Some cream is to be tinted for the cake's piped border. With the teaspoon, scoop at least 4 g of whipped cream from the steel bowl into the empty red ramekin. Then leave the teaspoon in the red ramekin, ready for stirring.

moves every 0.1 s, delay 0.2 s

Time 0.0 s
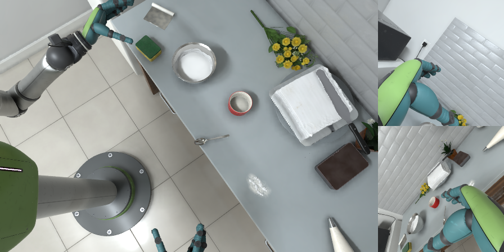C576 R489672223491515598597522505096t515488623i521606624m504606625r487607622l472604602e402709150 L452660367599510503500526403096t515512623i521394624m504394625r487393622l472396602e338713321

hold
Lm500502500
Li498500500m500519499r500511501l500502501
Li496500500m500544485r500542494l502524507
Li495500500m502556462r502564467l506554496
Lm502543456r503553448l507562468
Li498500500m502519467r502525453l504540454
Lr501504475
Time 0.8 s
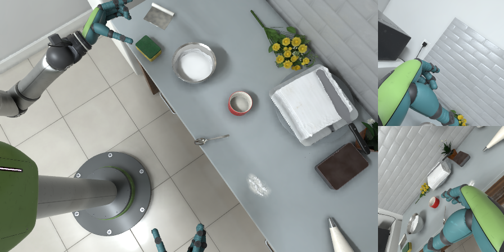C576 R489672223491515598597522505096t515488623i521606624m504606625r487607622l472604602e402709150 L452660367599510503500526403073t515512623i516395624m505452592r489456593l477448599e338713321

Lm500501493l500500485
Li499501500m500500496r500500497l501500494
L502501499501501500500t500494501i499506501l501500496
L504504497503503501500t500489501i500511501
L507507494505506502500t500488501i500514499
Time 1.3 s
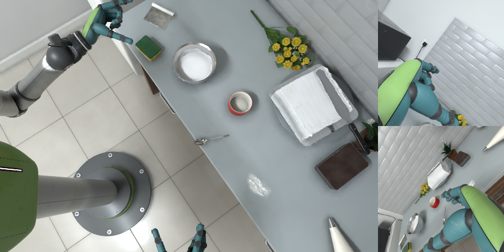C576 R489672223491515598597522505096t515488623i521606624m504606625r487607622l472604602e402709150 L452660367600510503500526403071t515512623i515396624m506456575r490460567l478461562e338713321

L510509491507509502500t500489499i500513493
L513512489510511503500t500490494i500513486
L515513487512512504500t500488486i501512484
L515514487511512504500t500489484i501511489
L515514487511513503500t501490488i502510496
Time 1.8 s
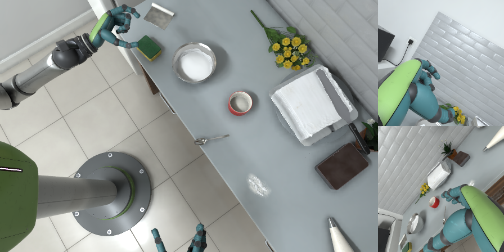C576 R489672223491515598597522505096t515488623i521606624m504606625r487607622l472604602e402709150 L457665362598515489484539409042t515494621i515418615m506456575r490460566l479461560e334709327

L515514487511513503500t501489494i501510500
L516515486512513504500t501489498i501507500
L516514486512513504500t501490499i500506500
L516514486512514504500t501492499i501504499
L516514486512513504500t500503499i501504498m500500499r500500499
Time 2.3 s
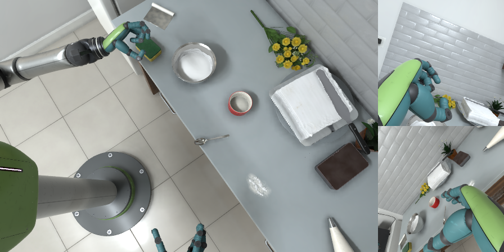C576 R489672223491515598597522505096t515488623i521606624m504606625r487607622l472604602e402709150 L467674353591527469459557429016t517475607i517433608m506456575r490460566l479461560e331697346

L516513486511513504500t500495497i502512495m500500497r500500497l500500498
L516513486511513504500t500501500i500501500m500501500r500499500l501500500
L516514486512513504500t500498501m500500501r500500501
L517514486512513504500t500499501i499495502l500500501
L517514485512513504500t501494498i501506498m500500499r500500499l500500499
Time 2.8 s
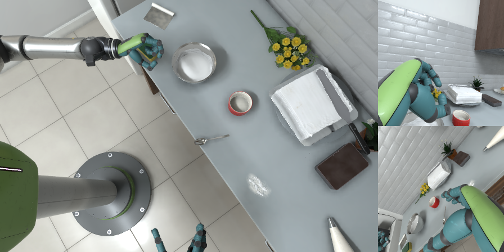C576 R489672223491515598597522505096t515488623i521606624m504606625r487607622l472604602e402709150 L475682344579542455439566456009t517472606i518438607m506457574r490460566l479461559e339685364

L517513485512513504500t501498500i500499501m501500500r500499500l499500500
L516513486512513504500m500500501r500499500l500500501
L516513486512513504500t500502501m500500501r500500501l500500501
L517513485512513504500
L517513486511512504500
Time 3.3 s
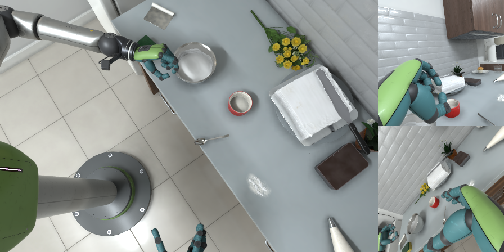C576 R489672223491515598597522505096t515488623i521606624m504606625r487607622l472604602e402709150 L483690336564557449428568485007t518469606i518437608m506457574r490459566l478461560e352673375

L516513487511512503500e534481509
L515512487511512503500e532486505
L515512486511512504500e533488503
L516513486511512504500
L516513485511513504500
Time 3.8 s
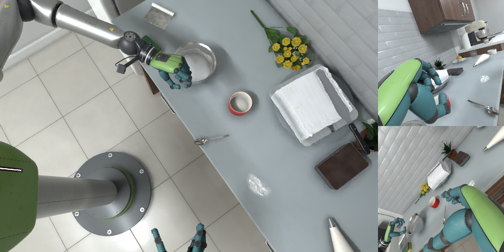C576 R489672223491515598597522505096t515488623i521606624m504606625r487607622l472604602e402709150 L492697328548572449424563517008t518470606i518436608m506457574r490460566l478461560e371661382

L517513484512513504500
L517514483512513504500
L517514483512513503500
L517513483512513503500
L517513483512513504500
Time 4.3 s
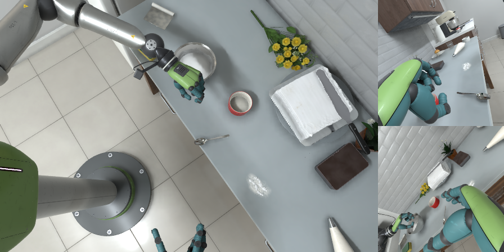C576 R489672223491515598597522505096t515488623i521606624m504606625r487607622l472604602e402709150 L500705320530585457428550548008t518470606i518436608m506457574r490460566l478461560e390658380

L517514484512513504500
L518514483512513504500
L517514483512513504500
L516514483512513503500
L516514483512513503500
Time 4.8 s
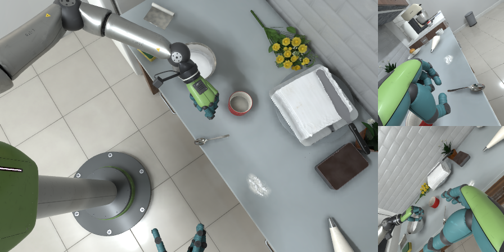C576 R489672223491515598597522505096t515488623i521606624m504606625r487607622l472604602e402709150 L510714310513595473442529576008t518470606i518436608m506457574r490460566l478461560e414659369

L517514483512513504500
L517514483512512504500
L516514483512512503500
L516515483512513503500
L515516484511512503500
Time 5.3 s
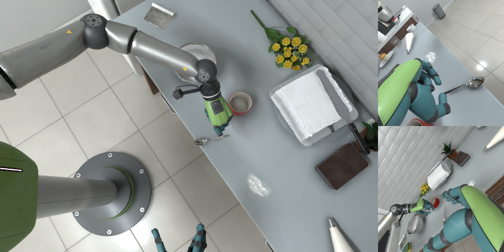C576 R489672223491515598597522505096t515488623i521606624m504606625r487607622l472604602e402709150 L519723302502600494462507592008t518470606i518436608m506457574r490460566l478461560e433658352

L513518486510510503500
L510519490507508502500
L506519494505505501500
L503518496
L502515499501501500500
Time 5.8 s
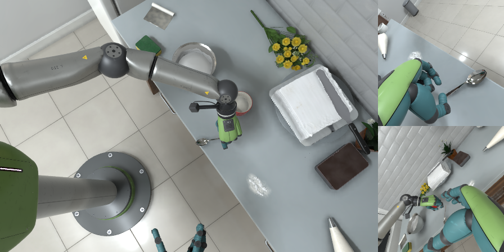C576 R489672223491515598597522505096t515488623i521606624m504606625r487607622l472604602e402709150 L524733296498600509478491597008t518470606i518436608m506457574r490460566l478461560e445660331

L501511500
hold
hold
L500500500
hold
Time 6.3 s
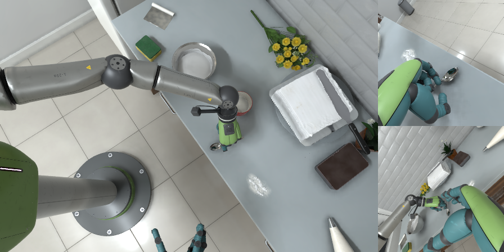C576 R489672223491515598597522505096t515488623i521606624m504606625r487607622l472604602e402709150 L525737296497599510479490597008t518470606i518436608m506457574r490460566l478461560e446662327

L501500500501500499500
L505500499501499497500
L511500498501498495500
L516500496502497492500
L520500495503496490500
L520501496503497490500
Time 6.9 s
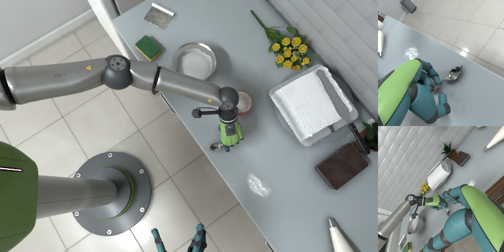C576 R489672223491515598597522505096t515488623i521606624m504606625r487607622l472604602e402709150 L529737295505599512475489596008t518470606i518436608m506457574r490460566l478461560e446662326

L518501496502497491500
L513501497501498494500
L508501499501499496500
hold
L501500500
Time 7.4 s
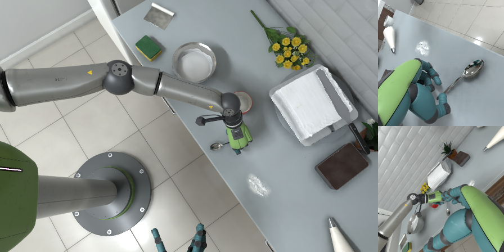C576 R489672223491515598597522505096t515488623i521606624m504606625r487607622l472604602e402709150 L538738293517597516470490595008t518470606i518436608m506457574r490460566l478461560e447662323

hold
hold
L500503501500499500500
L500507501
L499510500
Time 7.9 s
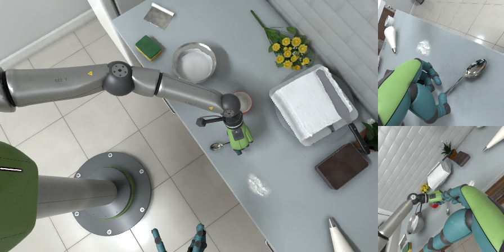C576 R489672223491515598597522505096t515488623i521606624m504606625r487607622l472604602e402709150 L538738293518597517469490594008t518470606i518436608m506457574r490460566l478461560e447662322

L499510500
L500510500
L500509499
L500507500
L500505501
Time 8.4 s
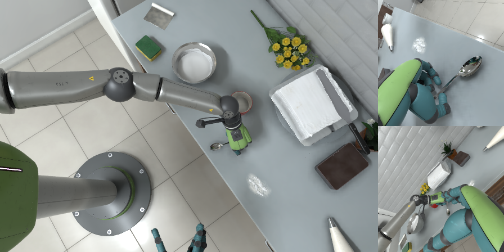C576 R489672223491515598597522505096t515488623i521606624m504606625r487607622l472604602e402709150 L538743293518597517469490594008t518470606i518436608m506457574r490460566l478461560e447665319

L500505501
Li499499501
Li499498502
hold
Lt500498500i500500502
L499504503t500495500i500503502
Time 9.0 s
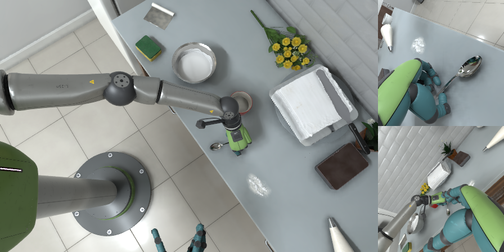C576 R489672223491515598597522505096t515488623i521606624m504606625r487607622l472604602e402709150 L538744293518597516469490595008t518470606i518438606m506457574r490460566l478461560e447665316

L499504504
Li500503501
Lt499498500i500503501
L498504503501500500500i500503501
Lt500498500i500503501
Lt500498500i500503501
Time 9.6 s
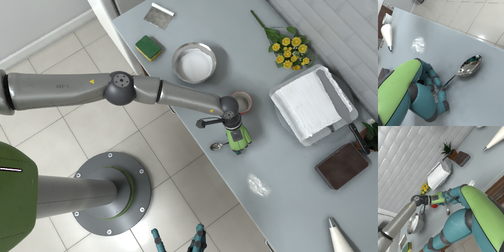C576 R489672222491515598597522505096t515488623i521606624m504606625r487607622l472604602e402709150 L538744293518597516469490595000t517465606i518442606m506457574r490460566l478461560e447665317

Lt500497500i500503501
Lt500502500i500499501
Lt501498498i501502499m500500499r500500499l501500499
Lt501493496i501506497m500500497r500500497l501500497
Lt501489494i501509496
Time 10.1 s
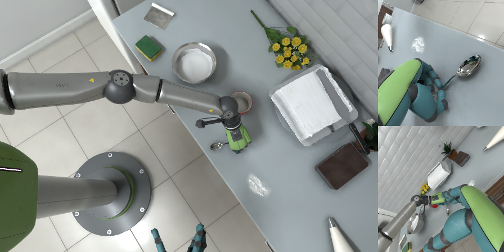C576 R489672223491515598597522505096t515488623i521606624m504606625r487607622l472604602e402709150 L538744293518597516469490594000t517464606i519444607m506457574r490460566l478461560e447665318

Lm500500497r500500497
Lm500500497r500500497l501500497
Lm500500497
Lm500500497r500500497
Lm500500497r500500497l500500498
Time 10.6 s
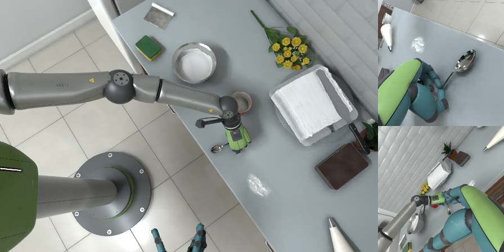C576 R489672223491515598597522505096t515488623i521606624m504606625r487607622l472604602e402709150 L538744293518597516469490594000t518462605i519445606m506457570r490460562l479461556e447665318

hold
Lt501491496m500500497r500499497l500499498
hold
hold
L499502502m500499498r499499499l500499499
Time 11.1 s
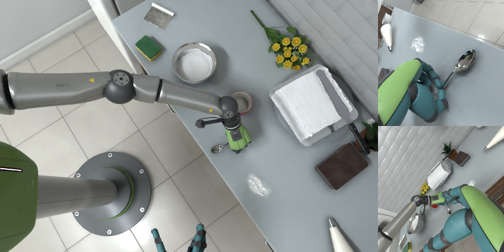C576 R489672223491515598597522505096t515488623i521606624m504606625r487607622l472604602e402709150 L538744293518597516469490595000t518462605i519445606m507457566r490460558l479460553e447665318

L499500502500498501500
L497499502499495503500i502510495r500499499l500499499
L495498503497493505500
L494499504496491506500t500494497i502507496m500499499r500499499l500499499
L493500503496489507500t499497499i501504498
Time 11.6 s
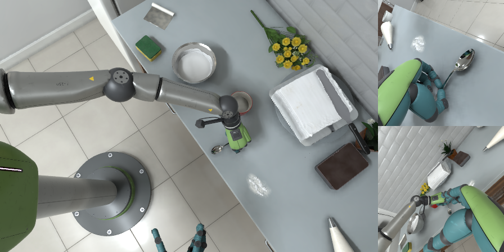C576 R489672223491515598597522505096t515488623i521606624m504606625r487607622l472604602e402709150 L537744294514598516465490593000t518462606i519445607m507456563r490458557l478459552e447665320

L492500503495489507500r499499499
L492500504495488507500
L492500504495488508500t500496498i501505497
L492500503495488508500
L492500503495488508500
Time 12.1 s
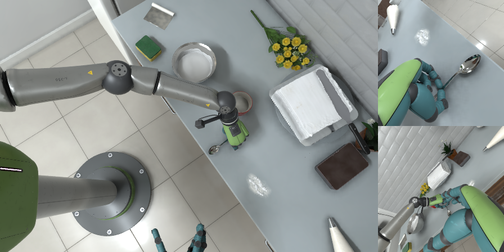C576 R489672223491515598597522505096t515488623i521606624m504606625r487607622l472604602e402709150 L533744296500600509449492586000t518462606i519445607m507455562r490457556l478458551e445665325

L491501504495488508500
L492501503496490507500
L493501503496491506500
L495502502497493504500
L498503502498496502500
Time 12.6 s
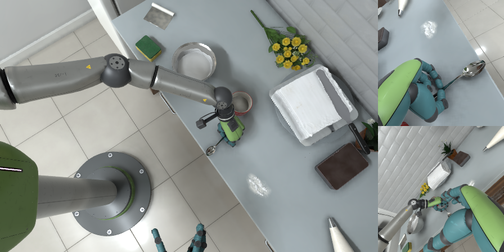C576 R489672223491515598597522505096t515488623i521606624m504606625r487607622l472604602e402709150 L527744297484599498431490572000t517462606i520445607m507455562r490457556l478458551e443665331

Lt500497499i499503499m500501501r500500501l500500501
L499502500500500501500m500501502r500500502l501501502
Lm500501503r500501503
Lm500500503l501501502
Lm500500503r500501502
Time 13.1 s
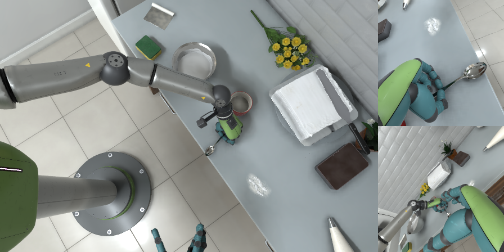C576 R489672223491515598597522505096t515488623i521606624m504606625r487607622l472604602e402709150 L526744298481598494428490568000t517462606i519446607m507455563r490458557l478458552e443665331

Lr500500504
Li501504498
Lr499500504
Lr499500504
Lr499500504
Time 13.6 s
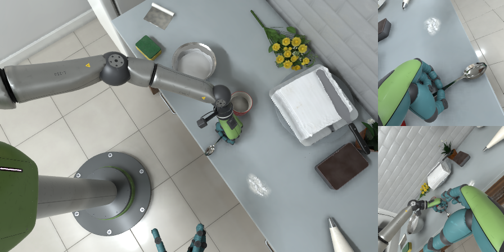C576 R489672223491515598597522505096t515488623i521606624m504606625r487607622l472604602e402709150 L526744298480598494428489568000t517462606i519446607m507456567r490458562l478459554e443665331

Lr499500504
Li500503498r499500504
Lr499499504
Lr499499504
Lt501497499r500499505
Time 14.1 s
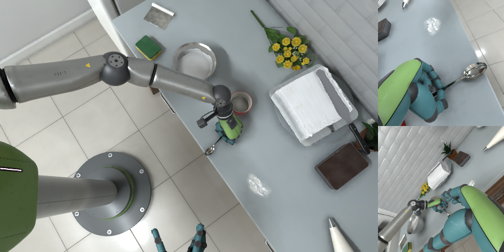C576 R489672223491515598597522505096t515488623i521606624m504606625r487607622l472604602e402709150 L526744298480598494428489568000t517462606i519446607m507456567r488459567l478459554e443665331

hold
hold
Lr501503500
Lr501498505
Lr500498505
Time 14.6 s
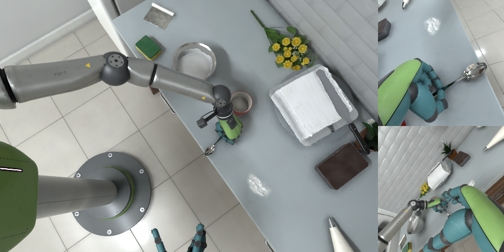C576 R489672223491515598597522505096t515488623i521606624m504606625r487607622l472604602e402709150 L526744298480598494428489568000t517462606i519446607m507456567r488458573l478459554e443665331

Lr500498505
Lr499498505
Lr500498505
Lr500498505
Lr500497505
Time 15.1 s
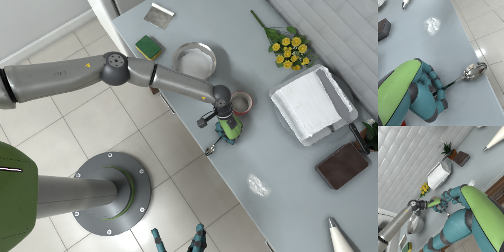C576 R489672223491515598597522505096t515488623i521606624m504606625r487607622l472604602e402709150 L526744298480598494428489568000t517462606i519446607m507456567r489456580l479459554e443665331

hold
hold
Lr501504500
Lr501504500
hold
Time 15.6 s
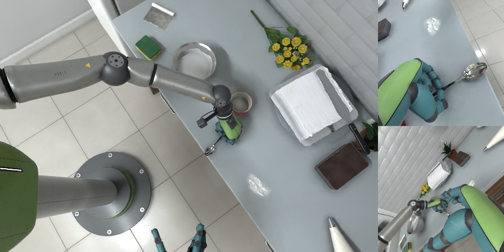C576 R489672223491515598597522505096t515488623i521606624m504606625r487607622l472604602e402709150 L526744298480598494428489568000t517462606i519446607m507456567r489453586l479459554e443665331

Lr500504500
Lr500504500
hold
hold
hold
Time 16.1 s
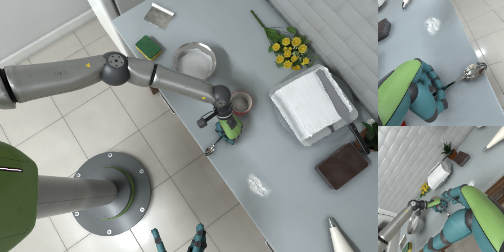C576 R489672223491515598597522505096t515488623i521606624m504606625r487607622l472604602e402709150 L526744298480598494428489568000t517462606i519446607m507456567r489459586l479459554e443665331

hold
L500500500
L500498500
L500495500
L500491499
L500487500
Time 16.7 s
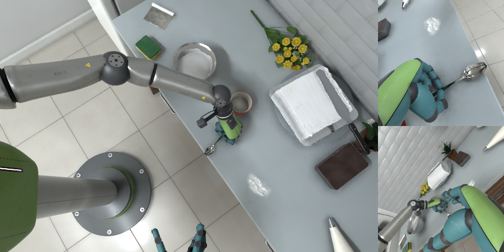C576 R489672223491515598597522505096t515488623i521606624m504606625r487607622l472604602e402709150 L526743298480598494428489569000t517462606i519446607m507456567r489461586l479459554e443665332

L500484501
L500486500
L500490500
L500495500
L500498500
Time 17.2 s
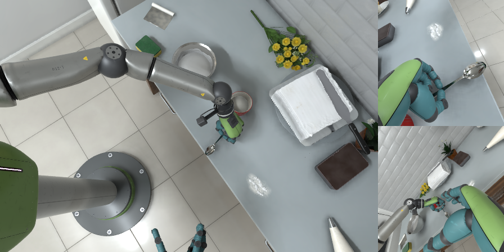C576 R489672223491515598597522505096t515488623i521606624m504606625r487607622l472604602e402709150 L526737298481598495428490568000t517462606i519446607m507456567r489461586l479459554e442661336

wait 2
Lr501503500
hold
Lr501502501
Lr500501502
hold
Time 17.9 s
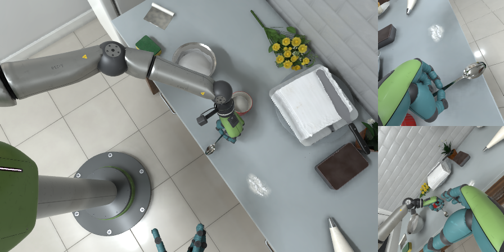C576 R489672223491515598597522505096t515488623i521606624m504606625r487607622l472604602e402709150 L526736298480598495428489569000t517462606i519446607m507456567r490463586l479459554e442661336

Lr500500502
hold
hold
hold
Lr500500502
hold
Lr500500502
Lr500500502
Lr500500502
Lr500500502
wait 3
Lr500500502
hold
Lr500500502
Lr500500502
Lr500500502
Lr500500503
hold
hold
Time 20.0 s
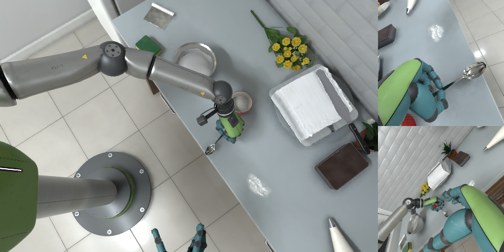C576 R489672223491515598597522505096t515488623i521606624m504606625r487607622l472604602e402709150 L526736298480598495428489569000t517462606i519446607m507456567r490463598l479459554e442661336

hold
Lr500499503
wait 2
Lr499499503
Lr499498503
Lr499498503
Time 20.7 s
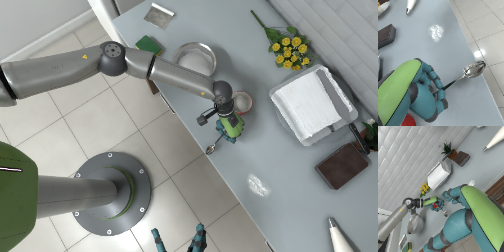C576 R489672223491515598597522505096t515488623i521606624m504606625r487607622l472604602e402709150 L526736298480598495428489569000t517462606i519446607m507456567r490463601l479459554e442661336

hold
hold
hold
Lr500498503
Lr500497504
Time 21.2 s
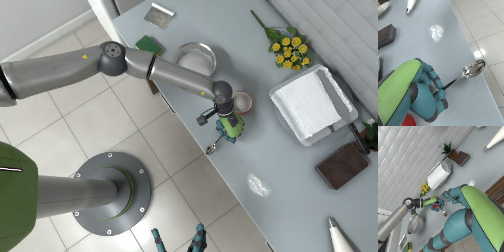C576 R489672223491515598597522505096t515488623i521606624m504606625r487607622l472604602e402709150 L526736298480598495428489569000t517462606i519446607m507456567r489462603l479459554e442661336

Lr500496504
Lr500496504
hold
hold
hold
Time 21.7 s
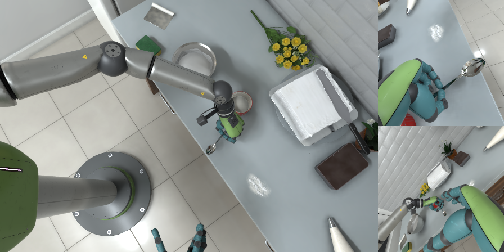C576 R489672223491515598597522505096t515488623i521606624m504606625r487607622l472604602e402709150 L526736298480598495428489569000t518462606i519446607m507456567r489459607l479459554e442661336

hold
hold
L500498502499500498500
L499495505497501495500
L498491510495501491500
L497488513494501487500
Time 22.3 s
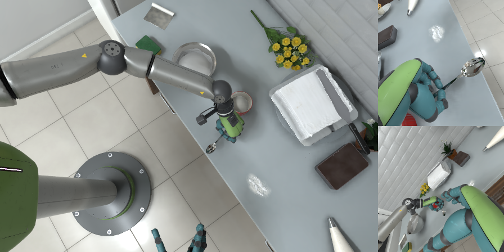C576 R489672223491515598597522505096t515488623i521606624m504606625r487607622l472604602e402709150 L526735299484598493428493569000t518462607i519446607m507456567r489459607l479459554e440661339

L497487515494501486500
L496487516494500485500
L495486517494499484500
L494486518494498484500
L493486519495497484500
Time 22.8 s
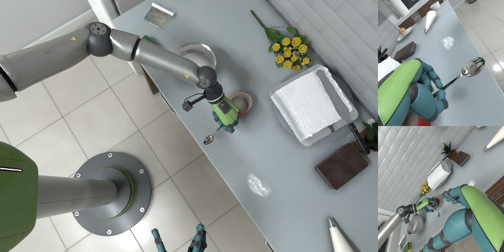C576 R489672223491515598597522505096t515488623i521606624m504606625r487607622l472604602e402709150 L525727306511598482430520569000t518462607i519446607m507456567r489459607l479459554e427663356

L492486521496496484500
L491486521497495484500
L490487521498494484500
L489488521499493485500
L489489522500491486500
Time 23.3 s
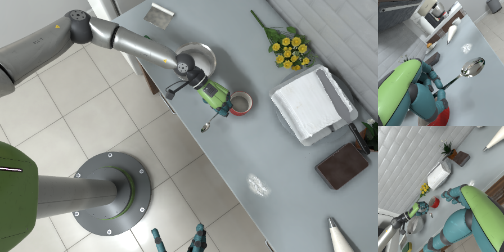C576 R489672223491515598597522505096t515488623i521606624m504606625r487607622l472604602e402709150 L523720316539589478435543562000t518462607i519446607m507456567r489459607l479459554e413667366

L487488523500490486500
L486488522501489487500
L486490522502488488500
L486490521503487489500
L486491520504487491500
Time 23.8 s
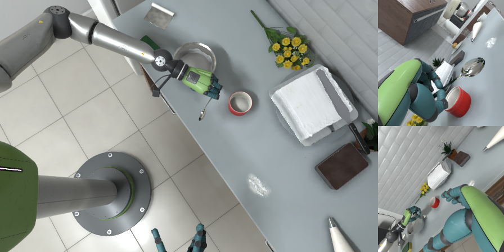C576 R489672223491515598597522505096t515488623i521606624m504606625r487607622l472604602e402709150 L517713329564576489438560551000t518462607i519446607m507456567r489459607l479459554e395671373

L486491520504486493500
L486493519504486494500
L486494520505485495500
L486494520506484498500e494484507
L486493519507483500500e497485506
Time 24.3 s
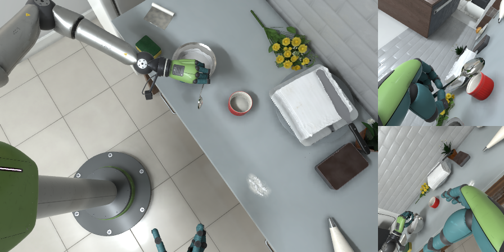C576 R489672223491515598597522505096t515488623i521606624m504606625r487607622l472604602e402709150 L508707343575564516435566538000t518462607i519445607m507456567r489459607l479459554e383666379

L488494517507484501500r500502497e498490504
L489495517506485502500r500503496
L491495516506485504500r500504496
L491495516506485506500r500503497
L492495515506486508500r500502500
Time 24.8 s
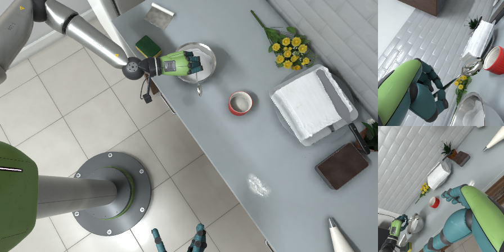C576 R489672223491515598597522505096t515488623i521606624m504606625r487607622l472604602e402709150 L502704353566562542425562526000t518462607i519446607m507456567r489461604l479459554e382661381

L494495516506486510500r500499503
L496496515506487511500
L497496515505489511500
L498497515505490512500r500495502
L500497516505490514500r500496501
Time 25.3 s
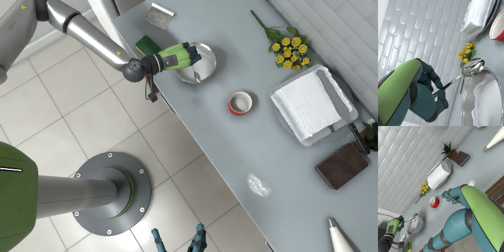C576 R489672223491515598597522505096t515488623i521606624m504606625r487607622l472604602e402709150 L498701362541566563412545510000t518462607i519446607m507456567r489463605l479459554e385660380

L501498516504491515500r500496501
L502499516503493515500r500496502
L503499517502494516500
L504500516502494516500r500498503
L505501516502495516500e518496495
